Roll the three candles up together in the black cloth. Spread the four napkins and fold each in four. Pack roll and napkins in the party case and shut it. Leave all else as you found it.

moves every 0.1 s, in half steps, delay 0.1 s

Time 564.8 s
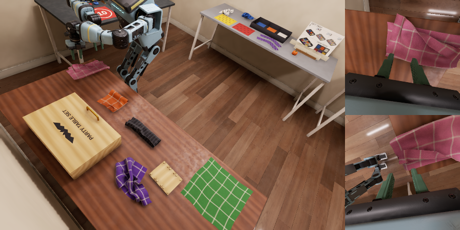C550 R406719576506600494427500432040e347663638 L377722539496599484573514567040e451664532

B477530532
B479527529
B482523524
B487517517
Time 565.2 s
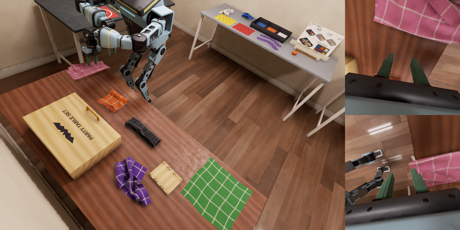C550 R430719569506600494433500425040e366663625 L405722529497599484566514574040e480664529

B493509510
hold
hold
hold
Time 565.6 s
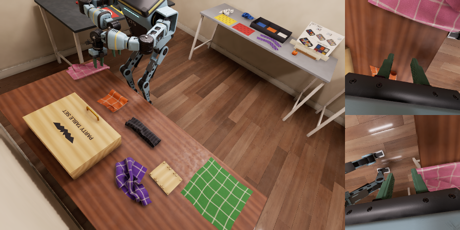C550 R437719568507600494435500424040e374663621 L412722527498599484564514575040e491664529

hold
hold
R496502499499500502467 L496502502502500501540
R488506497499500504500 L489506505503500502540
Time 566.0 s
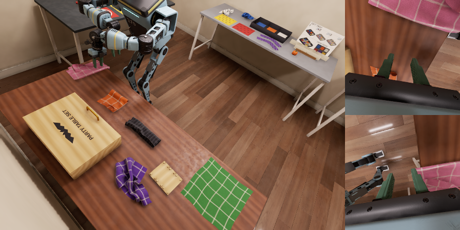C550 R437719568507600494435500424039e373663621 L412722527498599484564514575040e490664529

R480512494500500507500 L481512507506500502540
R476516493498500511500 L476514508506500502540
R468520490497502515500 L471518511509502501500
R461522490496502517500 L465522512512502503500
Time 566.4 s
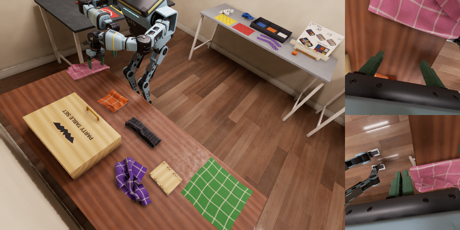C550 R431723566499600493435494424004e373663621 L407725529496599489564510576096e486667531

R459524489496502517500 L462524513513500506500
R457526488498502518500 L461524515511500505500
R459524486498500518500 L461524515511500505500
R459524489498500518500 L461522512511500505500
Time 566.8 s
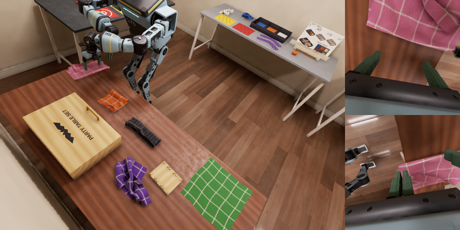C550 R423728564487599491435485425004e373663621 L400730532493600498564506576096e481670534

R461524490496502517500 L462522513512502503500
R465526491497502515500 L464524514511502505500
R468526493498500513500 L465528515509500504500
R473526496498500511500e500502500 L468528515506500502500
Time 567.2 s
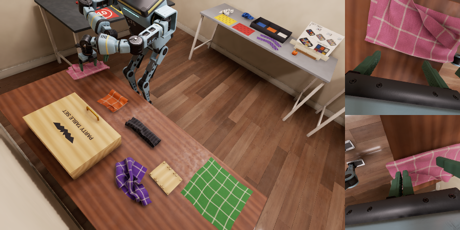C550 R414734562474596489437475426004e374664620 L391736535490599507565501576096e473676539

R482528502e500504500 L472530517503500502500
R487528505499500502500 L476532518
R490524508 L481528514
R493522507 L485526512
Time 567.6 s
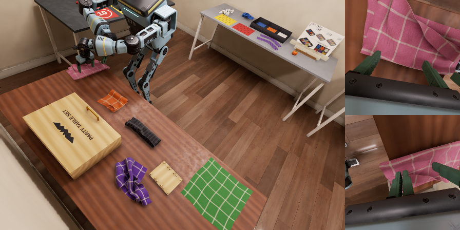C550 R411740562472595488438473426004e373666621 L385742539489599509565500576096e467679544

R495516504 L490518508
R496510502 L494510505
L498504503
hold
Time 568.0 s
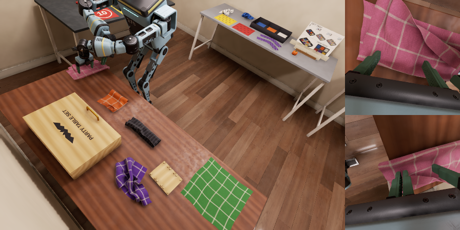C550 R410742563472595488438473426004e373667622 L384745540489599509565500576096e466680546

L500500500
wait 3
L498500499
hold
hold
L499500502
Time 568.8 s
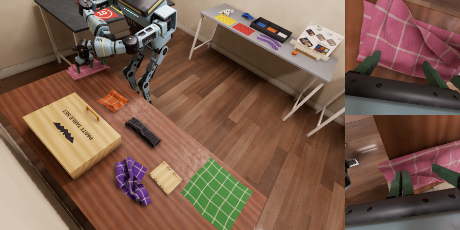C550 R410742563472595488438473426004e373667622 L384745540489599509565500576096e465680546

hold
hold
R500502500
R500504500 L500502500
R500506500 L499506502
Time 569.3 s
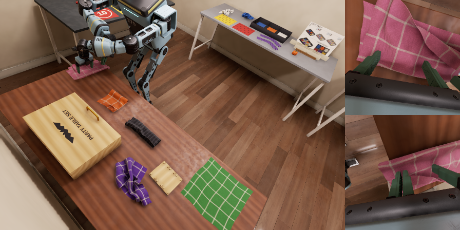C550 R410742563472595488438473426004e373667622 L383745540489599509565501576096e465680546

R499510502 L498508503
R499512502 L496508502
R496512502 L496508502
R496510502 L495508504
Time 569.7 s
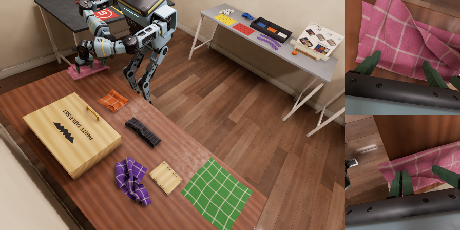C550 R410744563472595488438473426004e373669622 L383746540489599509565501576096e465681547

R498510503 L495508504501500498500
R497508505501500503500 L495508504
R493508507 L494506505
R491506506 L494504505
